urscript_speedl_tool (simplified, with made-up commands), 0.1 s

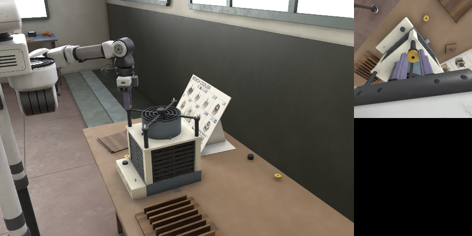R -202 432 1147, 0 100 0, 3 0 100, 25. Base. Camera 725, -1 40 92, 100 2 0

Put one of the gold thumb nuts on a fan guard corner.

speedl(in_tool([0.000, 0.000, 0.000, 0.00, 0.00, 0.00]), a=5)
rq_move(163)
set_base([0.000, 0.000, 0.00])
